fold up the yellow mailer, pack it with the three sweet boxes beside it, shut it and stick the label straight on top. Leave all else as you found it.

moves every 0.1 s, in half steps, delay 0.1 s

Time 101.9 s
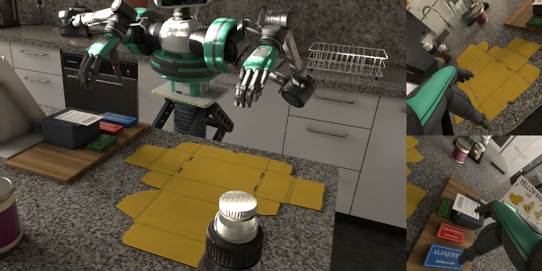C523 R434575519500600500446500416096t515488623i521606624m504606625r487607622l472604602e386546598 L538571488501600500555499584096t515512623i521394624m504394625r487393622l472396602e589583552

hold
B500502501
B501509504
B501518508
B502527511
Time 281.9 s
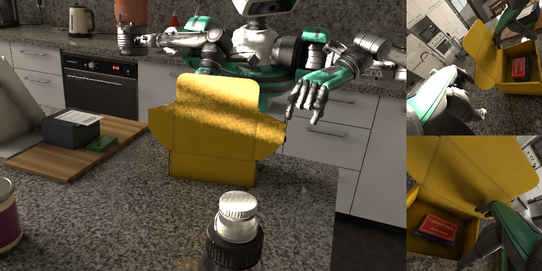C523 R504584471486599503467498406096t516479620i521608623m504614622r487608621l472609599e449547544 L564570450476597490587526542043t515493624i515414626m506456574r490460566l479461560e660551513

R376502544510502532500m500495502
R375508536510500532500e457494561
R375510532511500531500e461496561
R382512524508502527500e465504558
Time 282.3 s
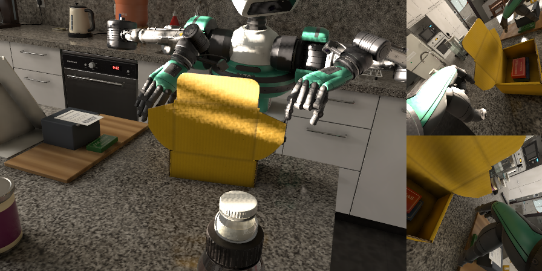C523 R476584481464593510466497406096t516486622i521608623m504609624r487608621l472606601e438546557 L564570449476597491587525542043t515493624i515414626m506456574r490460566l479461560e660550513

R395516515505502521500e475506548
R417514508505500516500
R441510505503500511500
R465506502502500505500
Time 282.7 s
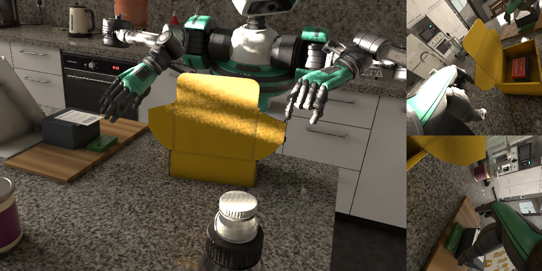C523 R453586485450585515466496406096t516486622i521608623m504609625r487608621l472606601e432546569 L564570450476597490587525542043t515493624i515414626m506456574r490460566l479461560e660550513

R486502502
hold
R500500500
hold
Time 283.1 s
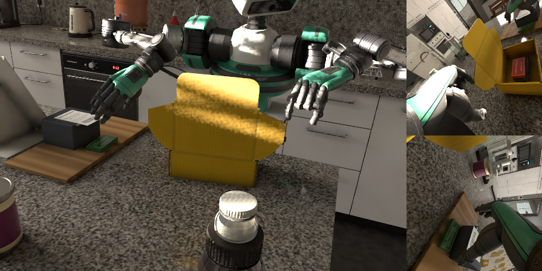C523 R448587485448584515467496406096t516486622i521608623m504609625r487608621l472606601e431547571 L564570450476597491587525542043t515493624i515414626m506456574r490460566l479461560e660550513

R502510501500498500500 L501498507500498500500
R501530503500494500500 L501498516500494500500
R499550506500490500500 L501496523498490499500
R496562507500488500500 L501496528497488501500
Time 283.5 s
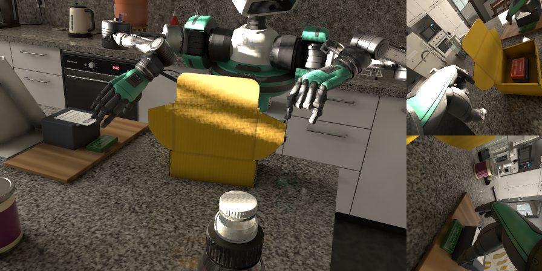C523 R448591485447584514469496405096t516486622i521608623m504609625r487608621l472606601e431549571 L564570452477597490586525544043t515493624i515414626m506456574r490460566l479461560e661550514

R488562510500492500500 L502496530499488502500
R477554510500496500500 L503498529500490500500
R475542509 L503498529500490500500
R478532507e493504517 L501498528500488500500
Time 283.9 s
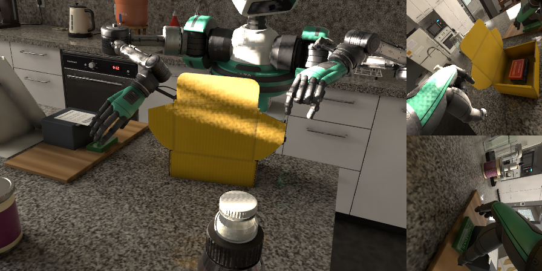C523 R445604487447584511474497403096t516486622i521608623m504609625r487608621l472606601e429554576 L565569458478597487582526551043t515493624i515414626m506456574r490460566l479461560e664551519

R481524506 L502498526500490500500
R481520506 L502498522500492500500
R487514504 L502496514500494500500
hold
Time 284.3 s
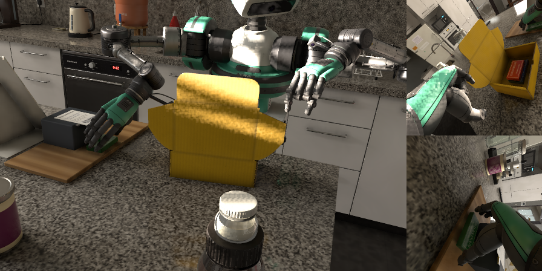C523 R441609488447584511474497403096t516486622i521608623m504609625r487608621l472606601e428555579 L565569463479596485578526557043t515493624i515414626m506456574r490460566l479461560e666552522

hold
R500500500
hold
Rt499506502i500494502m500494501r500496501l500497502
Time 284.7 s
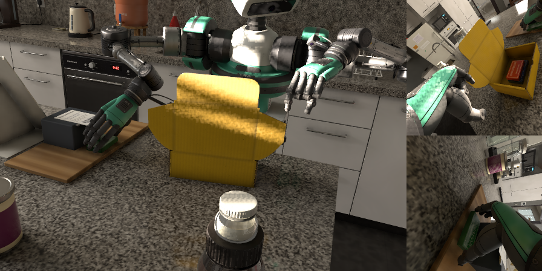C523 R440610488447584511474496403096t516486622i521608623m504609625r487608621l472606601e428555579 L566569463479597485578526558043t515493624i515414626m506456574r490460566l479461560e666552522

R500502500
R500504500
R500506500t500504501i500496501m500495500r500494500l500498501
R500504500t500505500i500494500m500495500
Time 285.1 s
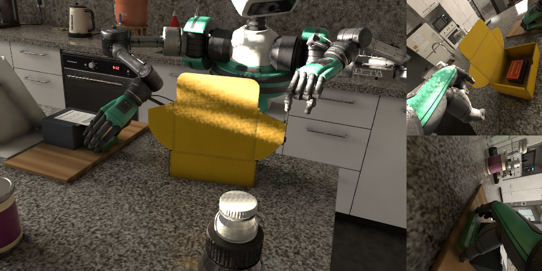C523 R440611488447584511474496403096t515492624i521602625m504603625r487605622l472603603e428556579 L565569463479597485578526557043t515493624i515414626m506456574r490460566l479461560e666552522

R500502500r500495500
Rt501505500i500496500m500495500r500494500
Rt501506500i500494500m500495500r500494500l500501500
Rt501502501i500493501m501500500r500494500
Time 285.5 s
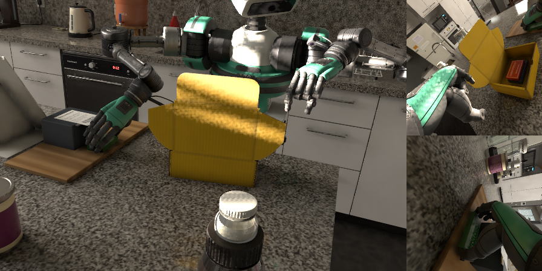C523 R440611488447584511474496403089t514494624i521599625m504597625r487597621l472602603e428556579 L566569463479597485578526557043t515493624i515414626m506456574r490460566l479461560e666552522

Rt501502501m500501500r500494500l500504498
Rt501507501i500497501m500499500r500497500l500502499
Rt501512501i500496501m500497500
Rt502517502i500493501m500496500
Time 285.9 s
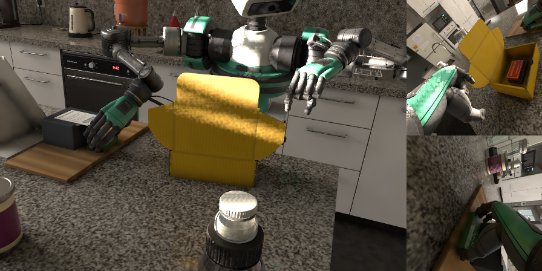C523 R440611488447584511474496403087t514495624i521597625m504597625r487591621l472605602e428556579 L566569463479597485578526557043t515493624i515414626m506456574r490460566l479461560e666552522

hold
Rt502514501i500492501m500496500l500499500
Rt502514501
hold
R504494500l500503498
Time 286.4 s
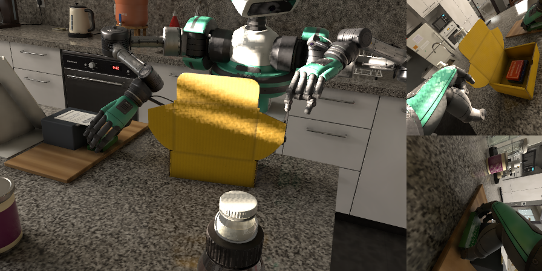C523 R440611488447584511474497403085t514497624i521597625m504597625r487591621l472603602e428556579 L566569463479597485578526557043t515493624i515414626m506456574r490460566l479461560e666552522

R513480496
R525462491
R537450490
R551440488500490500500
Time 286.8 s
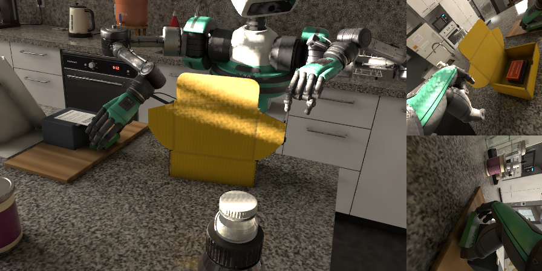C523 R443607487447584511474497403084t515498624i521597625m504597625r487591621l472606601e429555577 L565569463479597485578526557043t515493624i515414626m506456574r490460566l479461560e666552522

R563434488500476500500
R576432488500462500500e504472493
R588430487500450500500t500512501i500491501e505468496
R593440485500442500500e504476497
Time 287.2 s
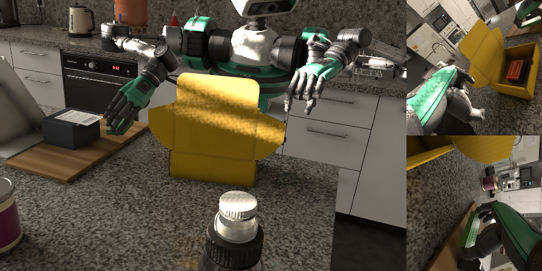C523 R456593484446584502491496401084t515498624i521597625m504596625r487591621l472606600e430550574 L565569463479597485578526557043t515493624i515414626m506456574r490460566l479461560e666552522

R594460484500438500500e501488498
R590482484500436500500e502496496
R586492482500434500500
R583496483500434500500
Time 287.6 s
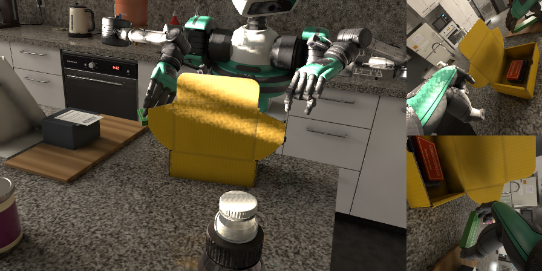C523 R477584480450584478535497406084t515498624i522597625m504596625r487591621l472606600e431546573 L566569463479597485578526557043t515493624i515414626m506456574r490460566l479461560e666552522

R582498482499434497500
R582498482499434497500
R582500482501434498500
R578502480501438498500e516500465
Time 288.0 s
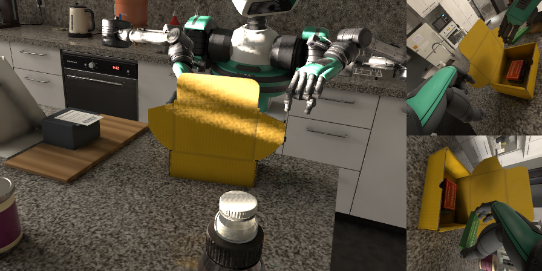C523 R495584476466584457575497434084t515498624i522597625m504596625r487591621l472606600e432547570 L565569463479597485578526557043t515493624i515414626m506456574r490460566l479461560e666552522

R569508480499444497500
R560510484498452499500
R549512487498460499500
R537510490501470498500
